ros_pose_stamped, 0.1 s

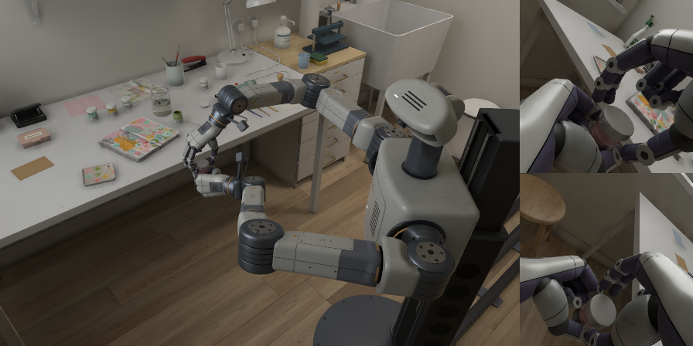R 619 -228 106, 8 -1 -100, 82 57 6, 51, tips 15 14 124, 24 80 125, 6 79 125, -10 41 65, -22 39 58. L 627 -242 72, 43 -87 -23, -90 -44 0, 9, tips 16 -26 123, 17 -54 124, 6 -46 60, -10 -43 56, -22 -42 51. Base. Camera 372 809 886, 5 -79 -61, -100 -7 1
right_pose: {position: {x: 0.6188, y: -0.2277, z: 0.1057}, orientation: {x: 0.464, y: 0.885, z: 0.014, w: 0.038}}
right_gripper: {position: 0.0507}
right_thumb: {thumb_x: 0.0146, thumb_y: 0.0142, thumb_z: 0.1241}
right_index: {index_x: 0.0235, index_y: 0.0803, index_z: 0.1254}
right_middle: {middle_x: 0.0062, middle_y: 0.0795, middle_z: 0.1250}
right_ring: {ring_x: -0.0099, ring_y: 0.0405, ring_z: 0.0655}
right_little: {little_x: -0.0216, little_y: 0.0393, little_z: 0.0580}
left_pose: {position: {x: 0.6272, y: -0.2415, z: 0.0720}, orientation: {x: 0.667, y: -0.413, z: 0.527, w: 0.329}}
left_gripper: {position: 0.0090}
left_thumb: {thumb_x: 0.0164, thumb_y: -0.0258, thumb_z: 0.1231}
left_index: {index_x: 0.0174, index_y: -0.0538, index_z: 0.1237}
left_middle: {middle_x: 0.0060, middle_y: -0.0458, middle_z: 0.0595}
left_ring: {ring_x: -0.0104, ring_y: -0.0429, ring_z: 0.0559}
left_little: {little_x: -0.0218, little_y: -0.0419, little_z: 0.0509}
base: {forward: 0.0000, left: 0.0000, turn_left: 0.000}

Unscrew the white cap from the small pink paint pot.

right_pose: {position: {x: 0.6187, y: -0.2277, z: 0.1057}, orientation: {x: 0.464, y: 0.885, z: 0.014, w: 0.038}}
right_gripper: {position: 0.0470}
right_thumb: {thumb_x: 0.0146, thumb_y: 0.0152, thumb_z: 0.1240}
right_index: {index_x: 0.0236, index_y: 0.0793, index_z: 0.1254}
right_middle: {middle_x: 0.0062, middle_y: 0.0795, middle_z: 0.1260}
right_ring: {ring_x: -0.0100, ring_y: 0.0404, ring_z: 0.0653}
right_little: {little_x: -0.0208, little_y: 0.0386, little_z: 0.0592}
left_pose: {position: {x: 0.6273, y: -0.2415, z: 0.0722}, orientation: {x: 0.668, y: -0.410, z: 0.528, w: 0.326}}
left_gripper: {position: 0.0000}
left_thumb: {thumb_x: 0.0104, thumb_y: -0.0618, thumb_z: 0.1071}
left_index: {index_x: 0.0214, index_y: -0.0268, index_z: 0.1087}
left_middle: {middle_x: 0.0064, middle_y: -0.0447, middle_z: 0.0636}
left_ring: {ring_x: -0.0105, ring_y: -0.0425, ring_z: 0.0562}
left_little: {little_x: -0.0210, little_y: -0.0411, little_z: 0.0514}
